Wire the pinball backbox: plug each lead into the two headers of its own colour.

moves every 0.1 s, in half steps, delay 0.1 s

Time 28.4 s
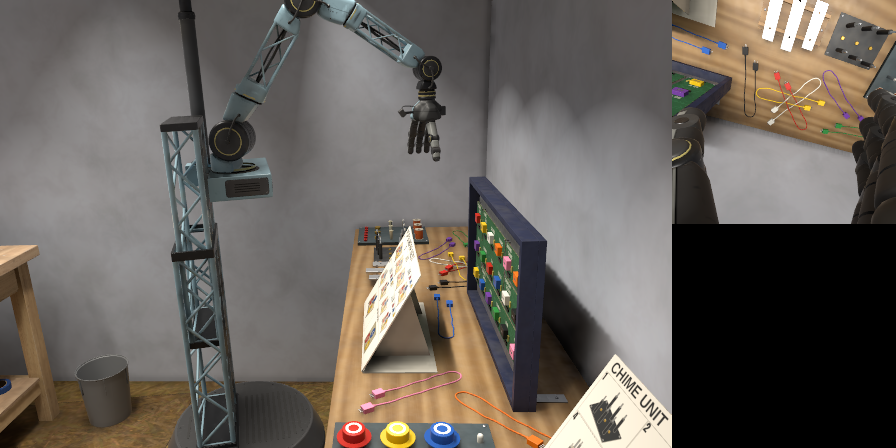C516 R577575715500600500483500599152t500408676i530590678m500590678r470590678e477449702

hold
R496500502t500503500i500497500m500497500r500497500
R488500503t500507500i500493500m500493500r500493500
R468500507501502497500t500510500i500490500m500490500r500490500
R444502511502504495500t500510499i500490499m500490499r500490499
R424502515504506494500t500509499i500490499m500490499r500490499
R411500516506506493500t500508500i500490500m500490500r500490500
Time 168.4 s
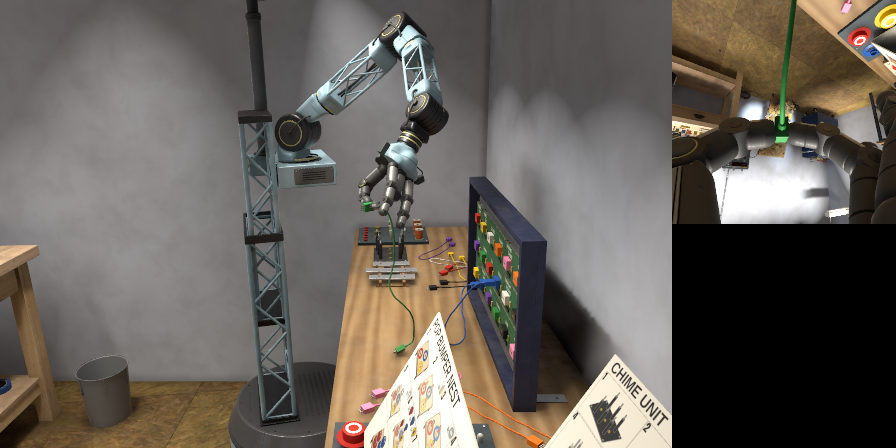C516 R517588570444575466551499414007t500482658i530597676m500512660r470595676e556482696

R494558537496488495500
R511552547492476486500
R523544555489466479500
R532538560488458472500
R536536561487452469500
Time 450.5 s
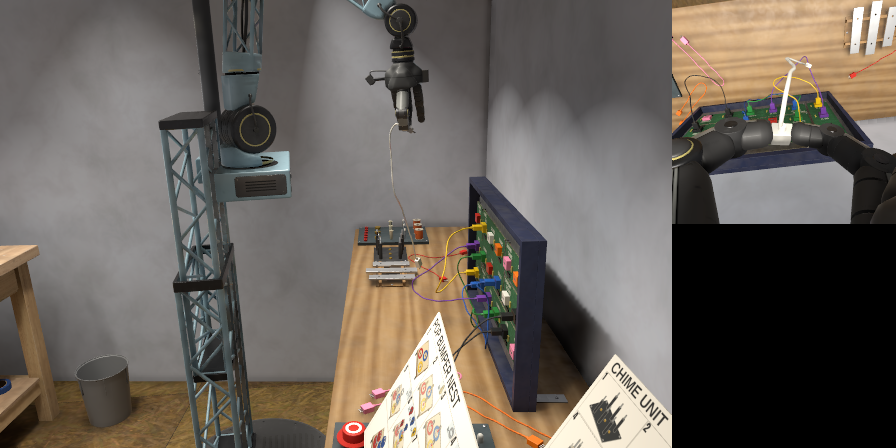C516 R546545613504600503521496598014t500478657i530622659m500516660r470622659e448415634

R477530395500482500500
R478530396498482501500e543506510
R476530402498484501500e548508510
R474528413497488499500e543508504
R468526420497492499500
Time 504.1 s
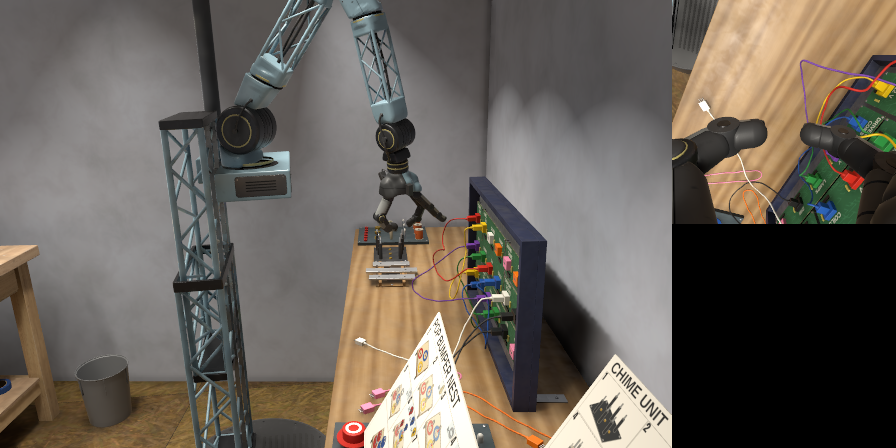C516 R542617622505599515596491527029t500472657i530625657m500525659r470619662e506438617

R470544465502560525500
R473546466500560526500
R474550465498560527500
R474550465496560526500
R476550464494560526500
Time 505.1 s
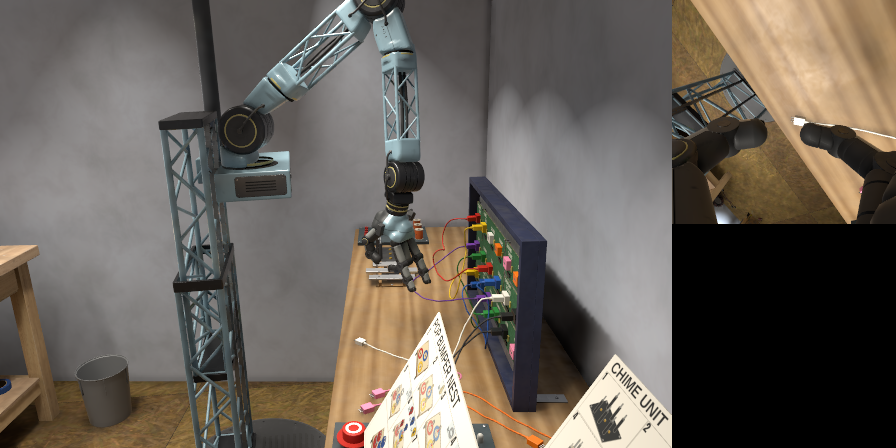C516 R527641604478596520562529427029t500472657i530625657m500525659r470619662e536466624

R475550467486558528500e557580528
R475550467483558527500e552584526
R475552467481556527500
R478554468480556526500
R483556470479556522500
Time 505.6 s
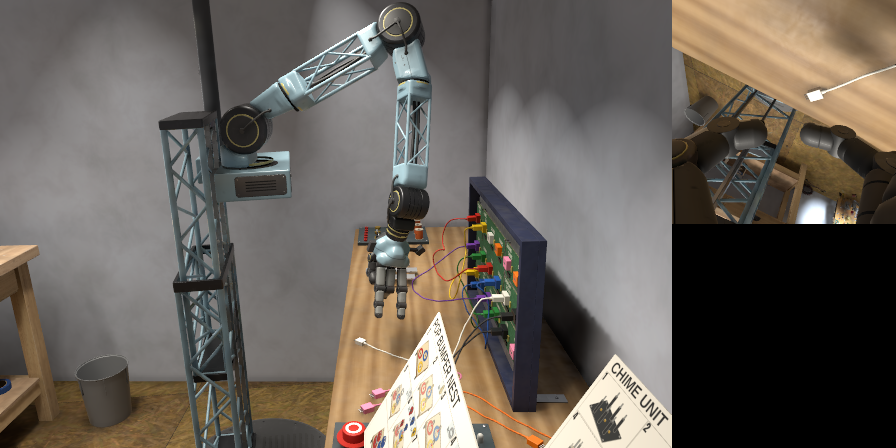C516 R520654596466591522510527404029t500472657i530625657m500525659r470619662e549487630

R485556474477556518500
R486558478478556514500
R485560476477556512500e525574498
R485560476477554512500
R488558481479550511500
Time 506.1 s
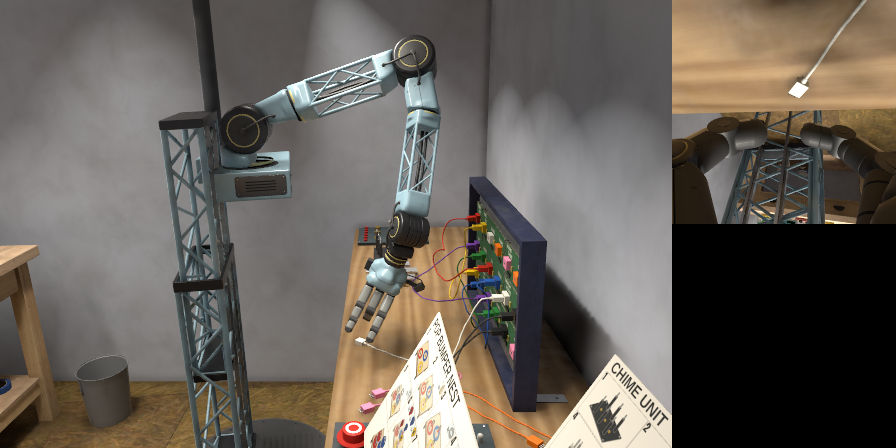C516 R516668589463590523459506409029t500472657i530625657m500525659r470619662e557508630

R492554486484538509500
R495548489489524505500
R498536494494512502500
R499520498
R502508499
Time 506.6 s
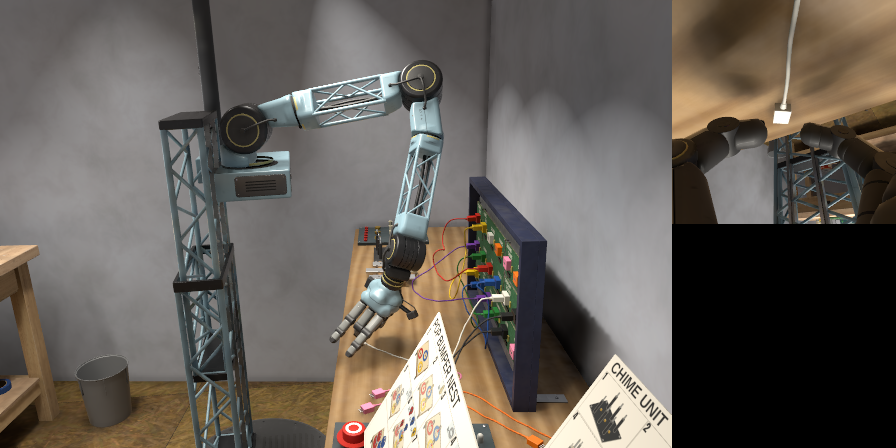C516 R514680586463590523437494422029t500472657i530625657m500525659r470619662e559519628

hold
R501500502
hold
R499502503
R495506504
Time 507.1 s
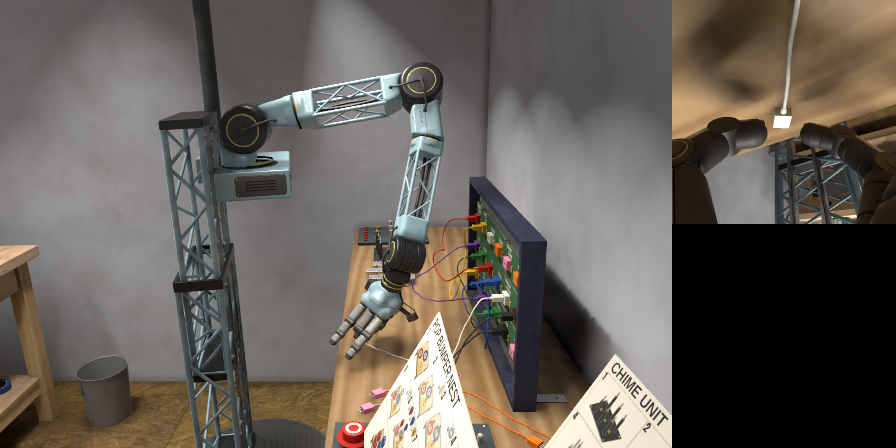C516 R514681586464590522438494422029t500472657i530625657m500525659r470619662e559519628

R492512506498500501500
R488520507
R487524510
R489524509
R494520507
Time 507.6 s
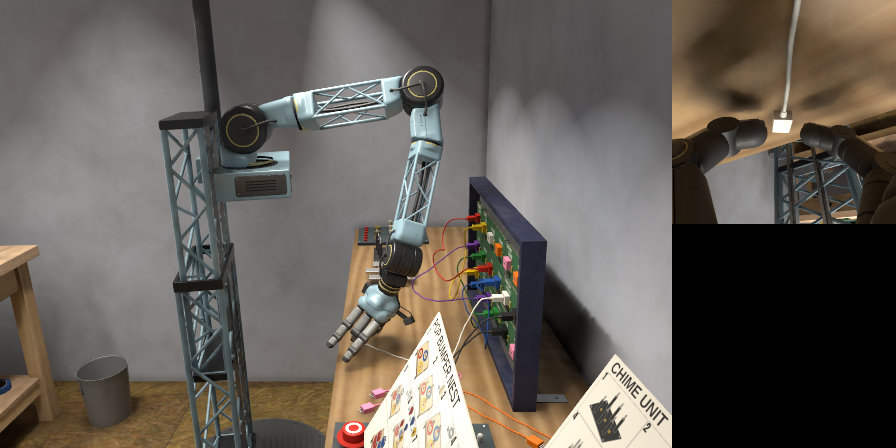C516 R512685588463590522438493422029t500472657i530625657m500525659r470619662e559522627

R497516503
R498510501e502512504
R498506501
hold
hold
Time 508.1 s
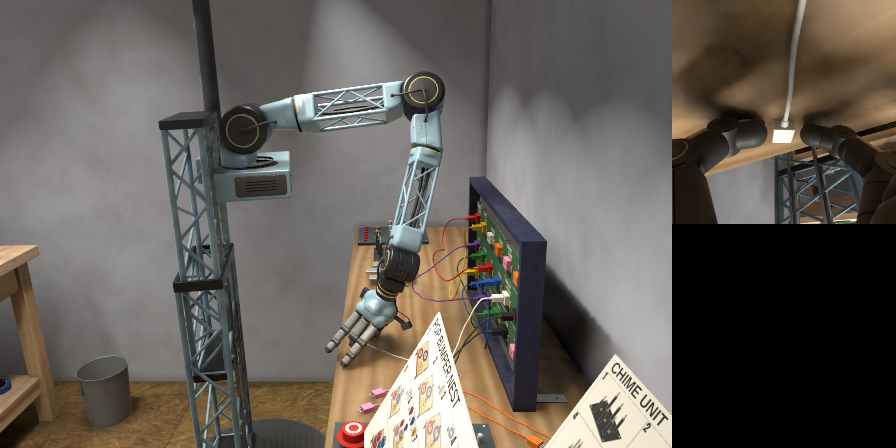C516 R511688589463590522438493422029t500472657i530625657m500525659r470619662e560525627

hold
Rt500503501m500497501
Rt500505501m500496501
Rt500505500m500495500
Rt500504500m500495500
Rt500503500m500495500
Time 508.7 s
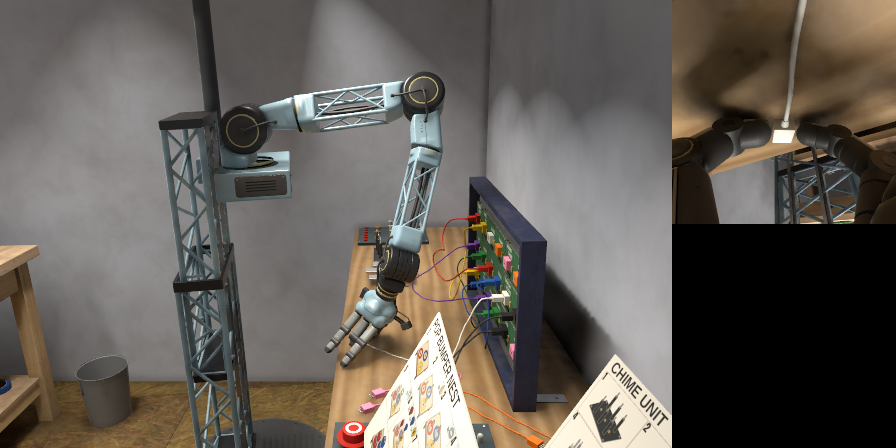C516 R511688589463590522438493422020t500477658i530625657m500520660r470619662e560525627

Rt500503500m500495500
Rt500500499m500499500
Ri500498502m500497498r500505496
R500500500t500501498i500493506m500495497r500501499
Ri500493506r500497502
Rt500503499i500492506r500494505
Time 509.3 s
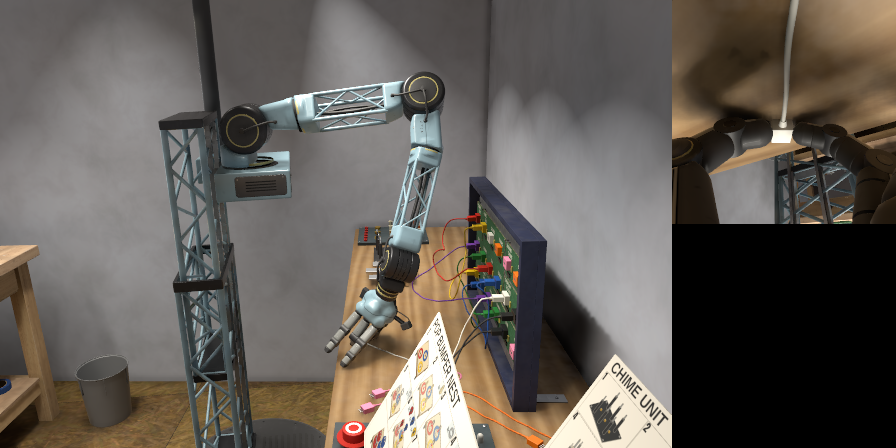C516 R511688589463590522438493422016t500477657i530621660m500517659r470619662e560525627

Ri500492506r500495503
Ri500492506r500498501
Rt500503499i500492506r500499501
Rm500496499r500494504
R501500502t500505498i500492506m500492497r500495503
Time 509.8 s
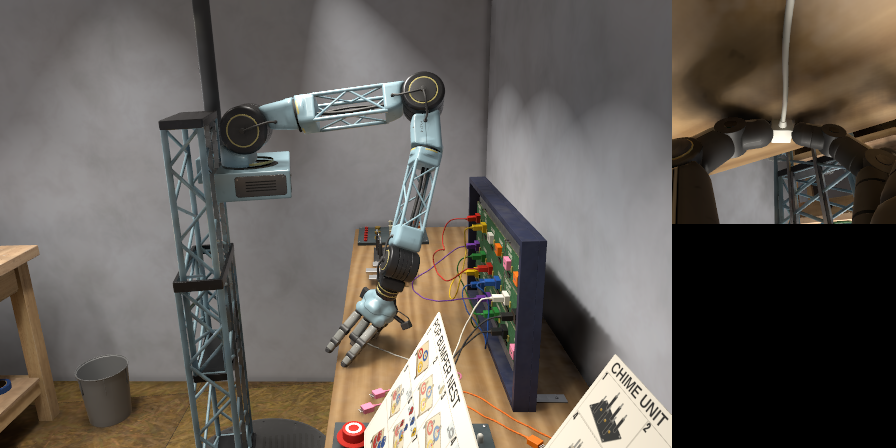C516 R511688589463591521438492422016t500478658i530617663m500517659r470612667e560525628

R501494502t500509496m500486493r500498501
R503484501502498499500t500510495i500492505m500485492r500497502
R504470498504496498500t500510495i500492505m500484492r500494503
R506458498507488497500i500492505
R508448499510476493500i500492505
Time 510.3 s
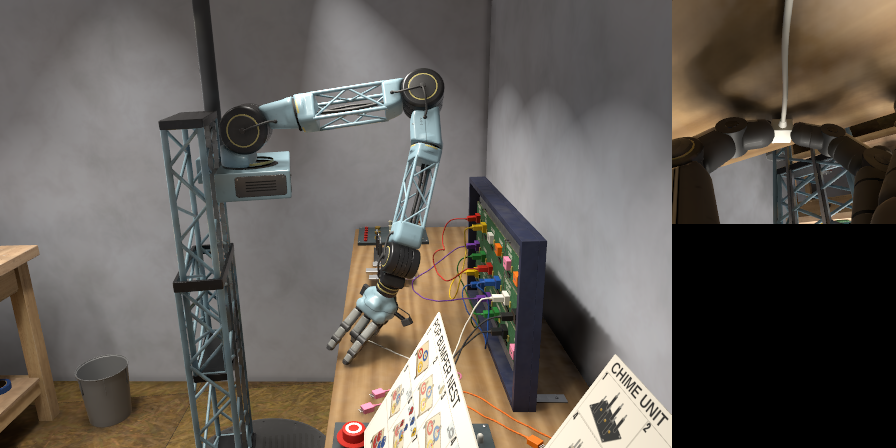C516 R511683589463591521439494421014t500479657i530608669m500516659r470604672e559519628

R510446502516462491500i500492505r500495502
R511446506521452489500t500510495i500492504r500494503
R509446507522444484500e481430491
R511446506521442478500e474418474
R510446509520442474500i500497501r500498501e465408458
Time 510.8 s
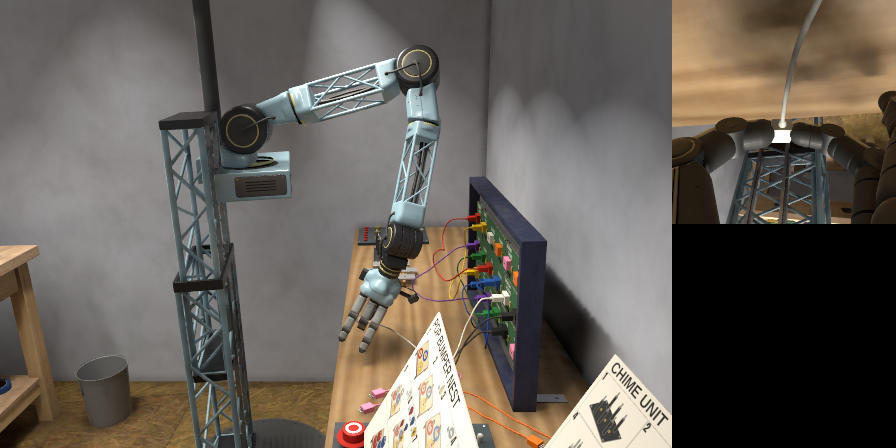C516 R514670590465591521475512404014t500479657i530597675m500516660r470596676e554501625

R511446506517444473500e455404445
R511446506514442472500e450404443
R511446506513442473500
R511446506513440473500
R512450508511440474500
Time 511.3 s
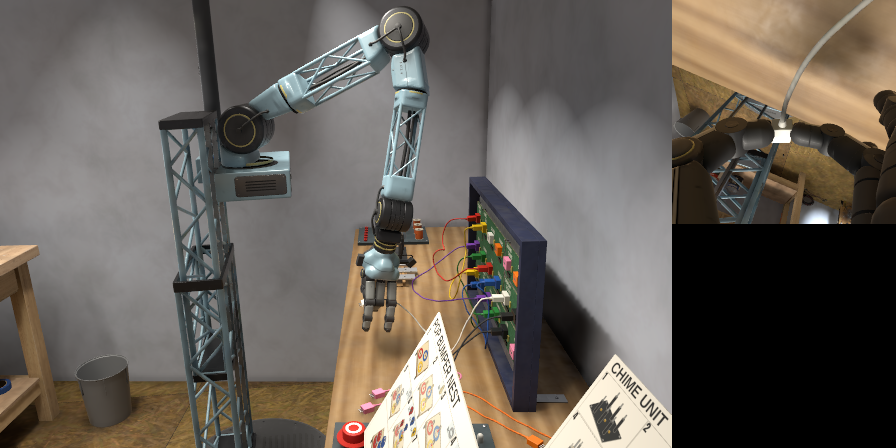C516 R517656591478596518530524408014t500479657i530595676m500516660r470595676e541477611

R516450508509440475500
R524452510507440475500
R528454510506440474500
R530456509504438474500
R530456509503438475500
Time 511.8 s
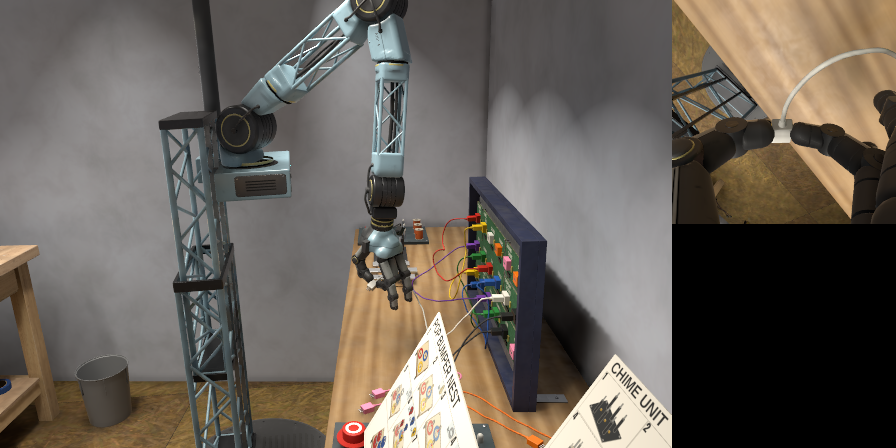C516 R522644593491598515577516439014t500479658i530595676m500516660r470595676e524459597

R531456513501438476500
R531456513498440475500
R533456510496438476500
R532456508496438476500
R533456510494438476500
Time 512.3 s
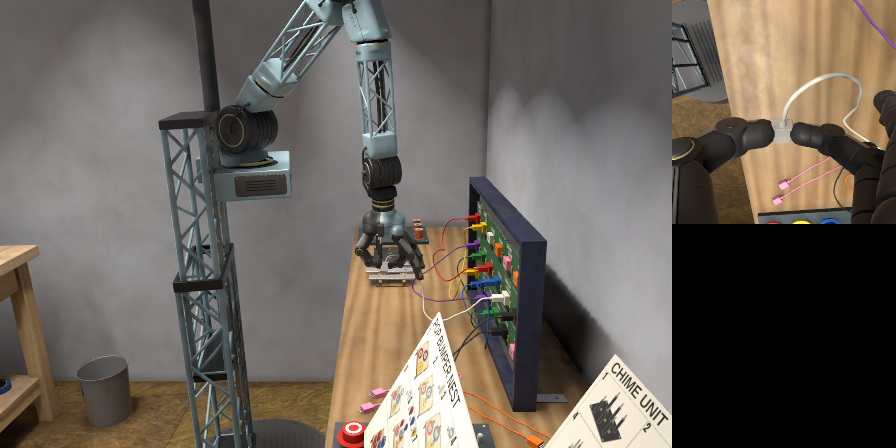C516 R531632596505599512599496490014t500479658i530595676m500516660r470595676e507449588

R531456511493440477500
R531456511490440476500
R533460510488440477500
R534464509486438478500
R539476514484438478500
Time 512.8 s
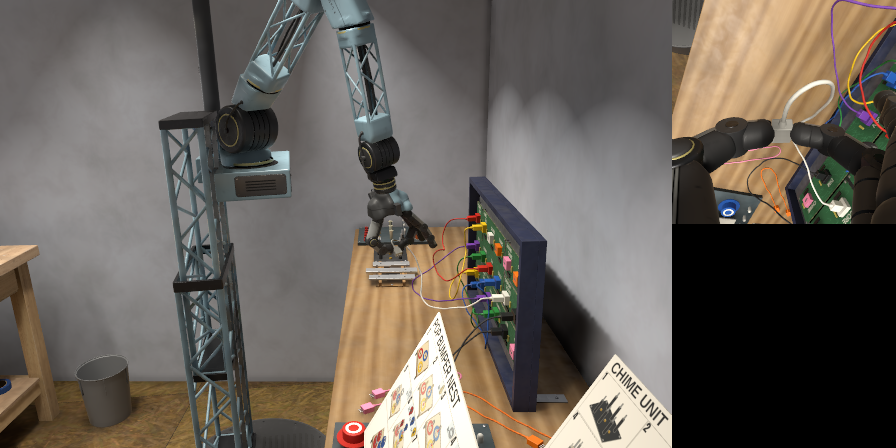C516 R539621598519598510587479544014t500479658i530595676m500516660r470595676e495442585

R545488514483440479500
R549498514481442480500
R553504512480442478500e511520480
R553506512478442479500e516522482
R552508511476442480500
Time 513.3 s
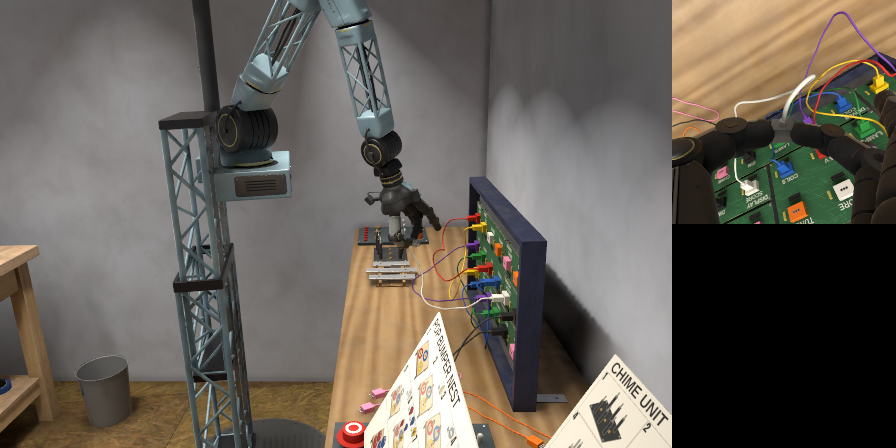C516 R551619601532594507548478585014t500479658i530595676m500516660r470595676e496444582

R553506512474446480500
R555506512476452480500
R558504508480464484500
R559502501488480492500
R558500499495492498500
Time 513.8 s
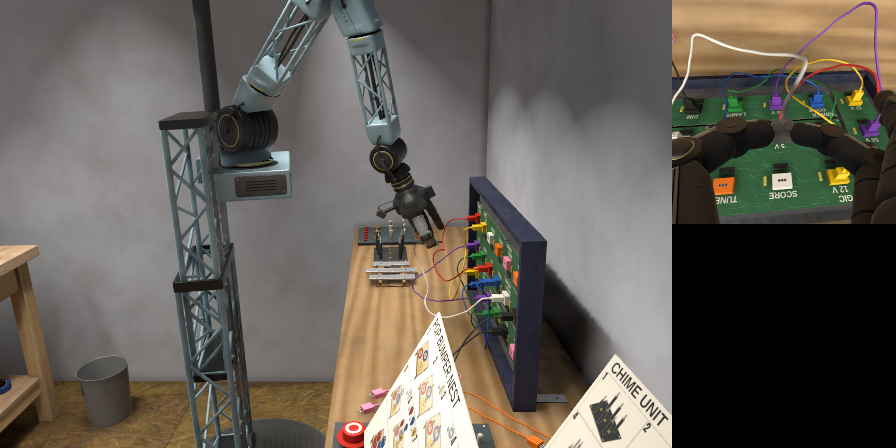C516 R565620604544590504506492599014t500479658i530595676m500516660r470595676e505448586

R556500498
R544500497
R529500496
R513500499
R506500500499500498500
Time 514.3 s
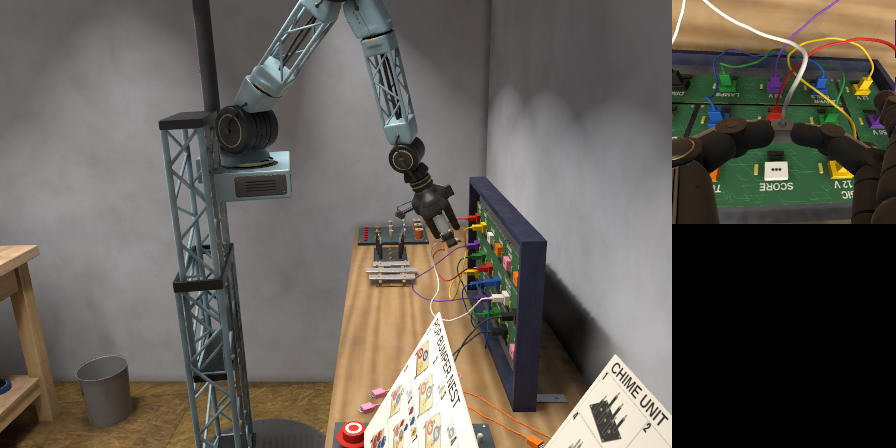C516 R576620603544590504504493600014t500479658i530595676m500516660r470595676e508450588

hold
hold
R500500500
R500500500500498500500i500510495r500510495
hold
Ri500510495r500510495
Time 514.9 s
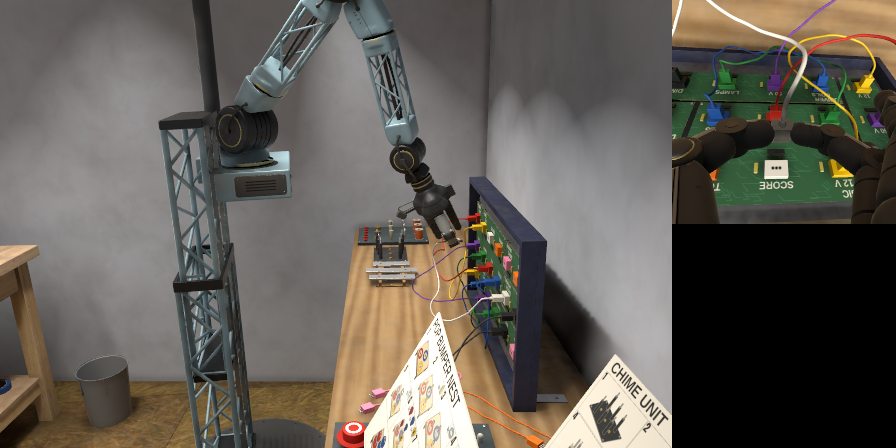C516 R576620603544590504504494600014t500479658i530599674m500516660r470599674e508450588

Ri500510494r500510494
Ri500510494r500510494
Ri500509494r500509494
Ri500509493r500509493
Ri500509493r500507494
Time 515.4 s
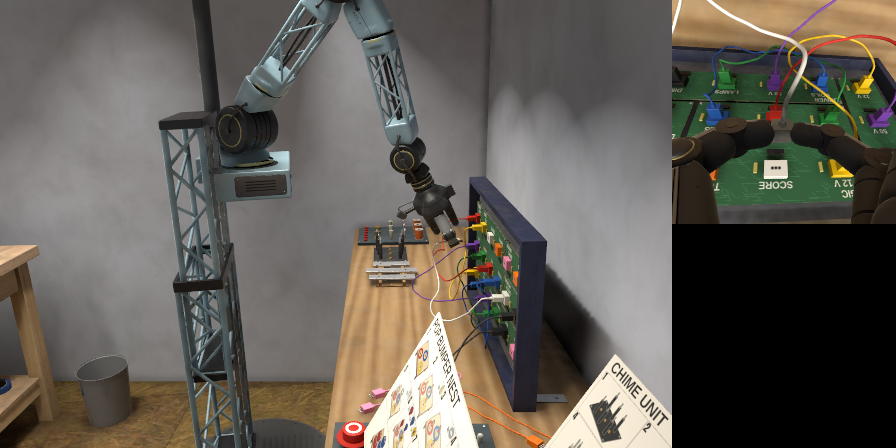C516 R576620603544590504503494600014t500479658i530614666m500516660r470614666e508450588

hold
hold
R508500499
R519500499
R530500498
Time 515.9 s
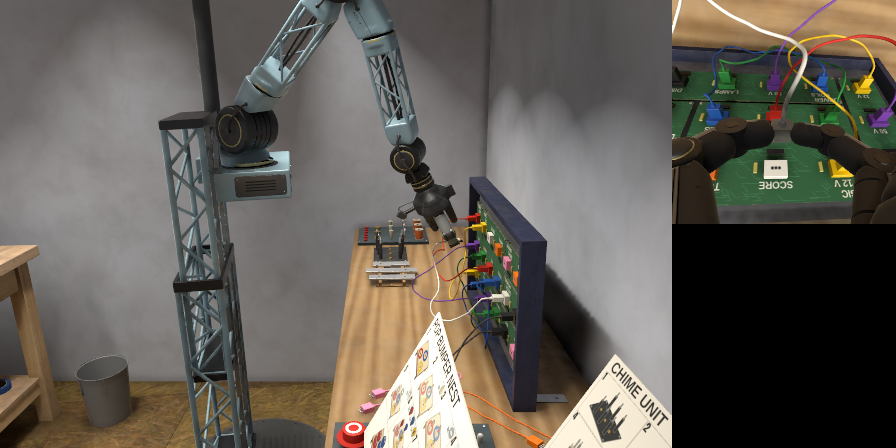C516 R577620603544589504503494600014t500479658i530621660m500516660r470620661e509450588

R536500498500502500500
R540500496
R539502499
R533502497
R525502498
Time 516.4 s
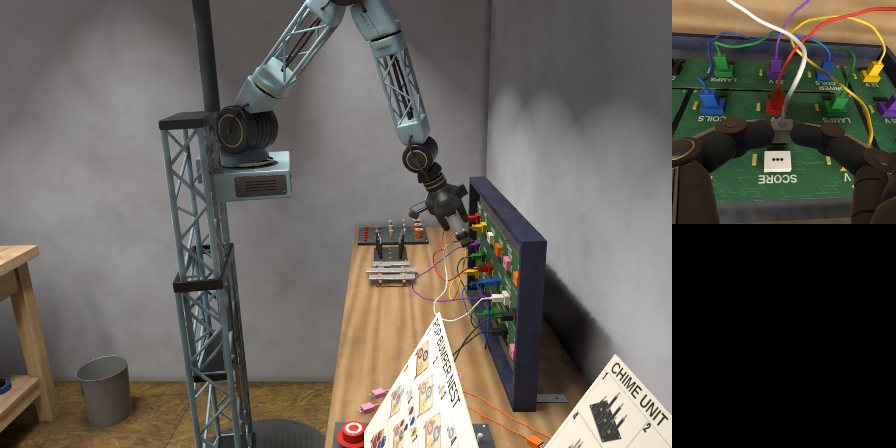C516 R586621602544590504504493600014t500479658i530621660m500516660r470620661e512452591

hold
R504500500
hold
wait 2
R508492499501500502500
R516484496503500501500
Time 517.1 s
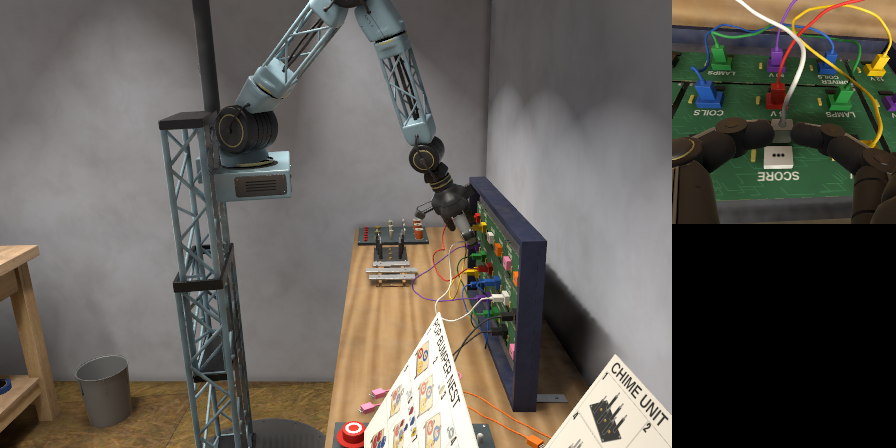C516 R589621602544590504504494600014t500479658i530621660m500516660r470620661e513452591

R520486496
R516496497
R514502503
R513500501
R510500498
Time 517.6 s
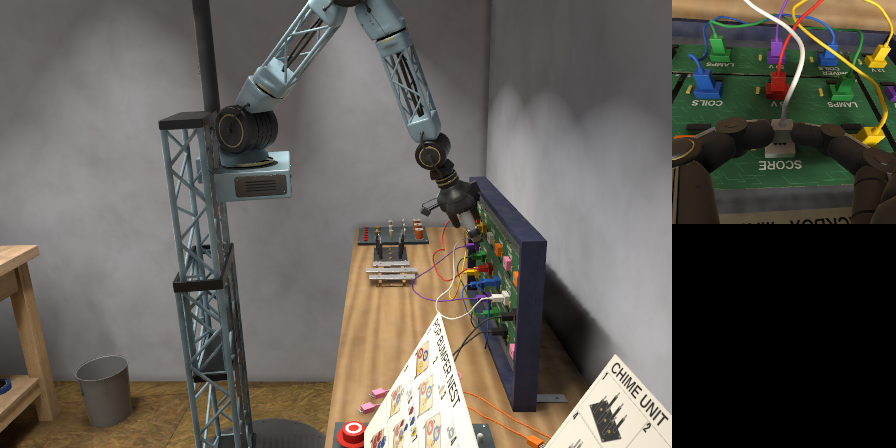C516 R593619602544590505504492600014t500479658i530621660m500516660r470620661e513452591

R510500498
R511502500
R511502500
hold
hold
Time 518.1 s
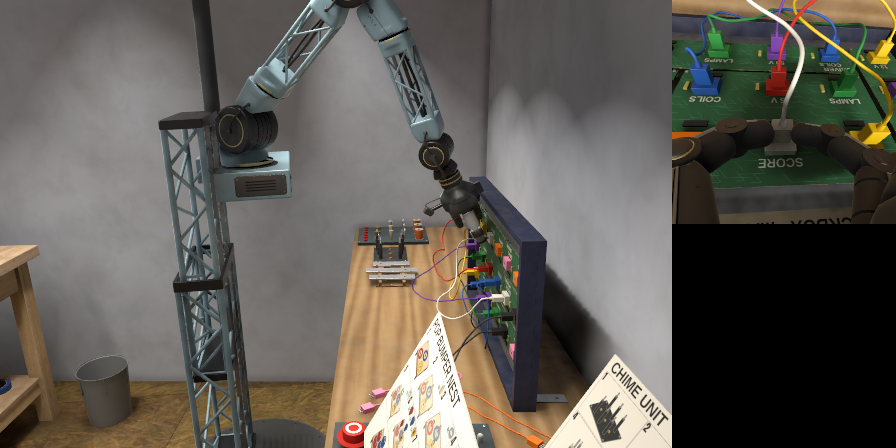C516 R595619601544590505504492600014t500479657i530621660m500516660r470620661e514453591

R506500500
Rt500504499i500502498m500494498r500504497
Rt500513494i500497502m500480489r500499501
Rt500521488i500493506m500469478r500493505
Rt500524485i500492506m500465473r500492506
Ri500492506m500465474r500492506
Ri500492505r500492505
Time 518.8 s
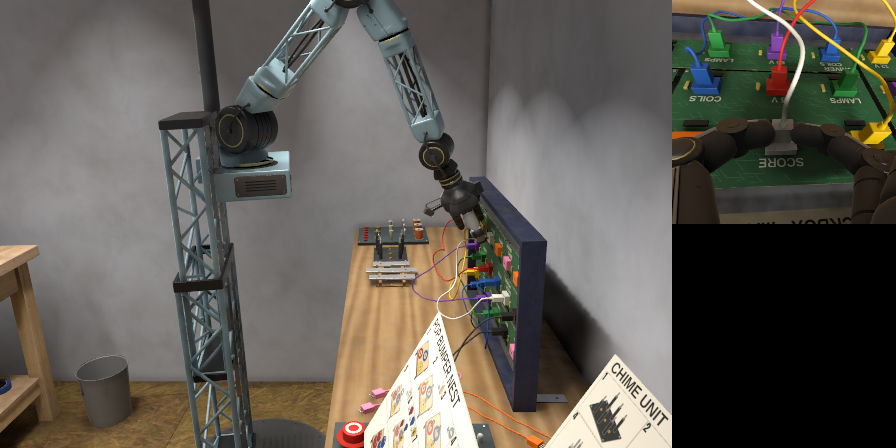C516 R595619601544590505504493600013t500480657i530614665m500516659r470614665e514453591

Ri500492505r500492505
Ri500508495r500509494
Ri500515489r500518486
Ri500515488r500519484
Rr500512489
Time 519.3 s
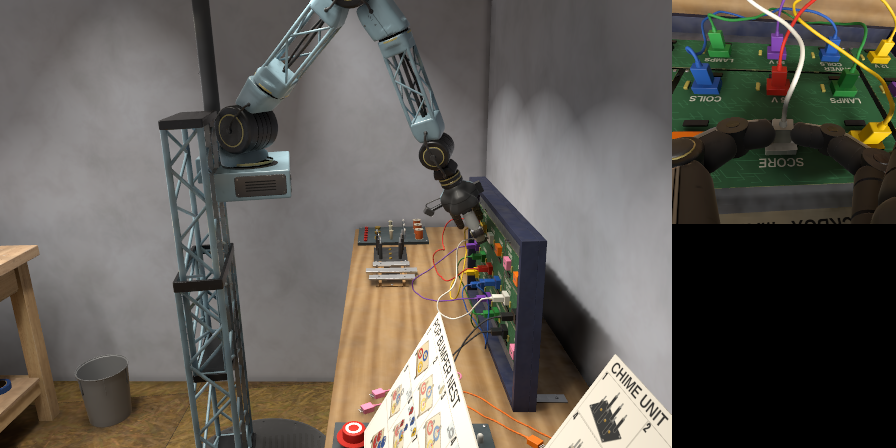C516 R595619601544590505504492600013t500480658i530622660m500516659r470625657e514453591

Rr500503497
Ri500505496r500498502
hold
hold
hold
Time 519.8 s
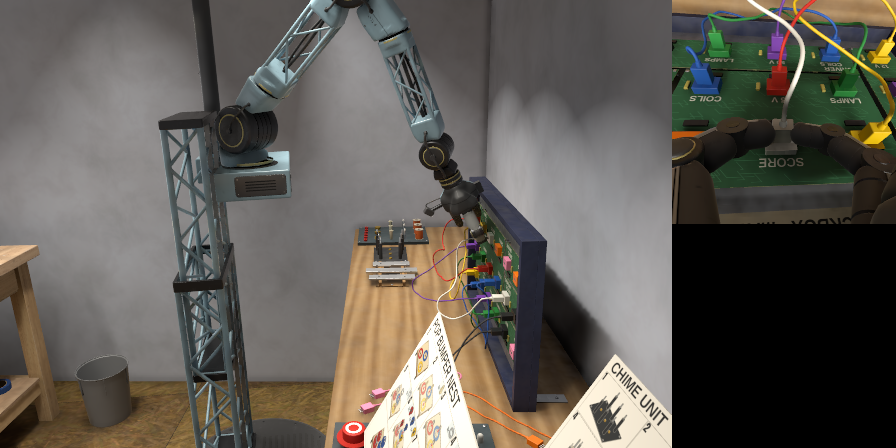C516 R595619601544590505504493600013t500480658i530626656m500516659r470627655e514453592

hold
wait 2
R509502501
R513502501
R515502500
R517502499
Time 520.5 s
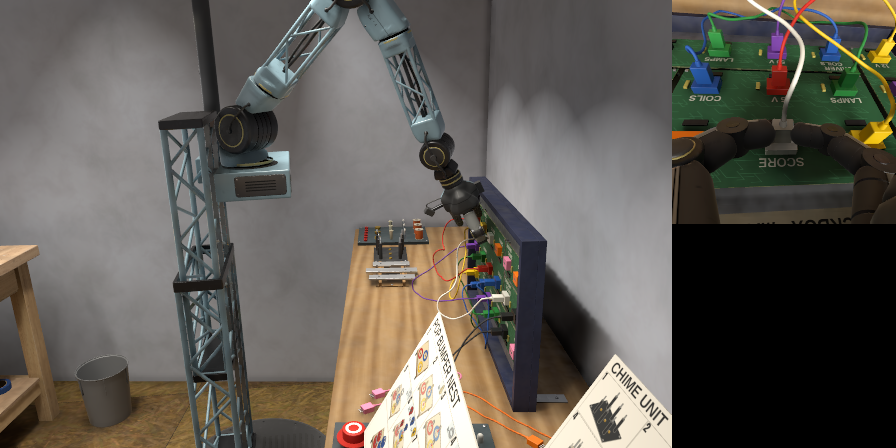C516 R595619601544590505504493600013t500480657i530626655m500516659r470627655e514453592

R517504499
R517504499
R520504500
R522504500
R523504499
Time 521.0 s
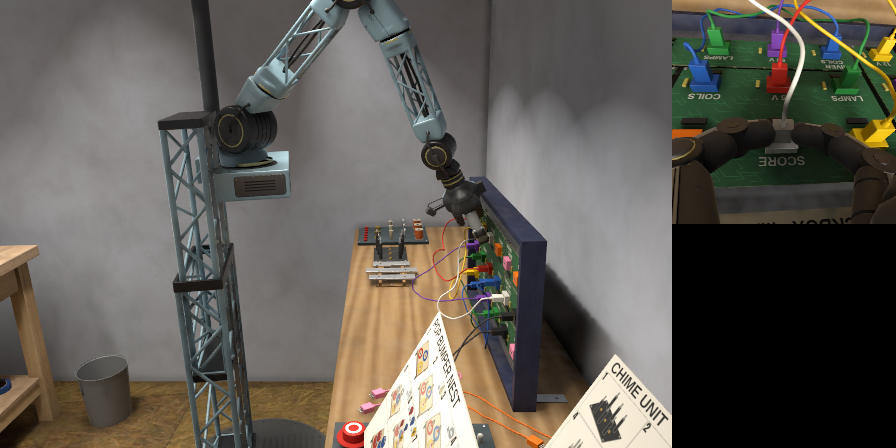C516 R596619601544590505505492600013t500480657i530626655m500516659r470627655e515453592

hold
hold
R511502500500500500500t500512493m500480489
R502500499t500500501m500499500
R499500498t500499500
R499500498m500501500
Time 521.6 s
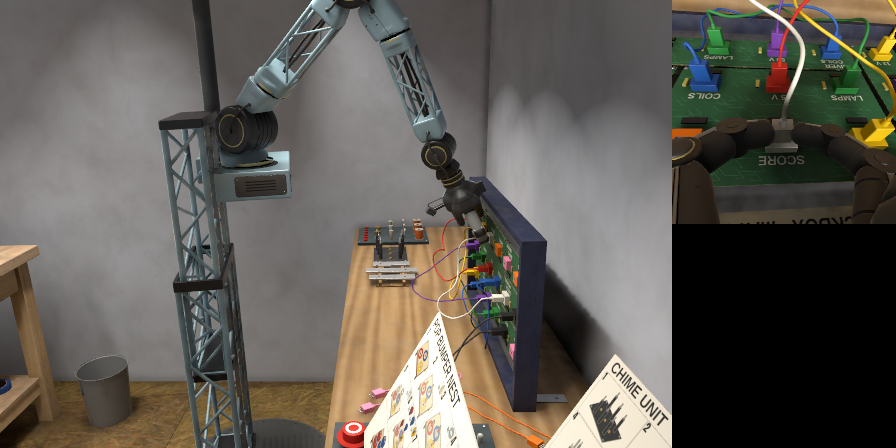C516 R596618601544590505505493600015t500479658i530626655m500518660r470627655e514453592

R497500499t500499499
R489496500t500499499
R472486501t500495499m500504499
R452476499t500492500i500499501m500508500r500499501
R432468494t500495500m500507500
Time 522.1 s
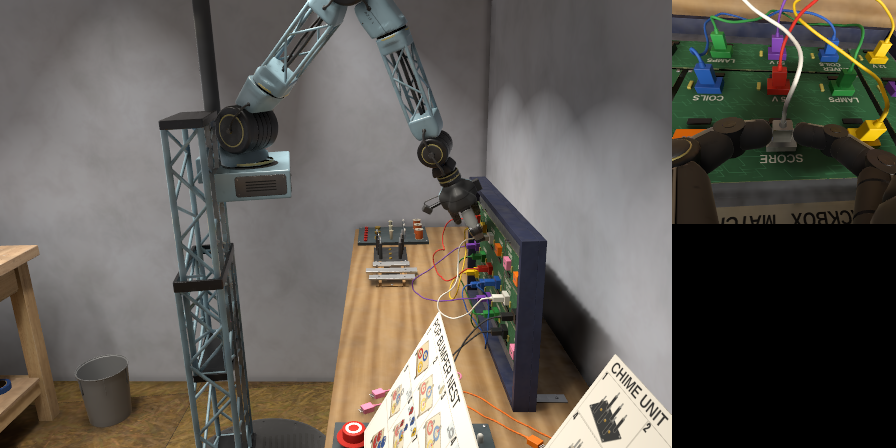C516 R591616601544590505505493600023t500475657i530626655m500521659r470627655e510449592

R421462488499500503500t500498501r500498502e433456485
R410462477497504508500i500499501m500501500e431450505
R405466471497508514500e442448531
R409482460500518520500
R418498450504532520500
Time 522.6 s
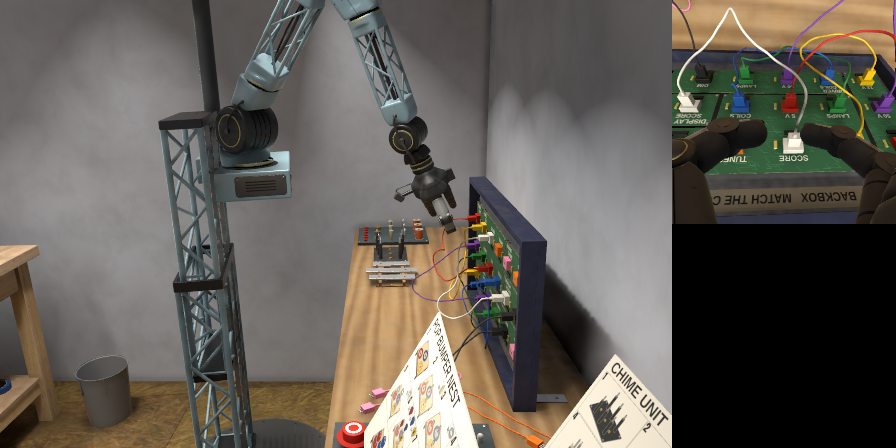C516 R569607595537593501511494599030t500472658i530625656m500525660r470625657e496438595

R426518438508548518500
R432528431508556518500
R436534430508562518500
R437534429505564517500
R437536427504564516500
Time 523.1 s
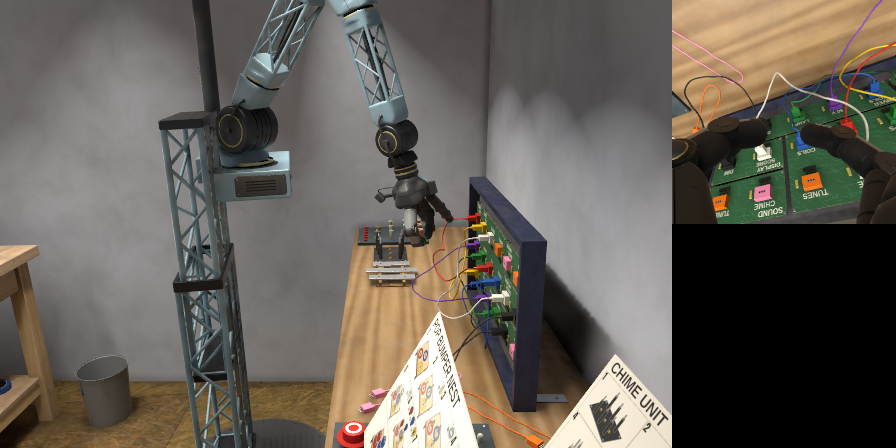C516 R551614578522597494557492582029t500473658i530625657m500525660r470625657e498438598

R437538429502564514500
R443544431499564513500
R450550434497564512500
R458562435494564511500
R465570437494564511500
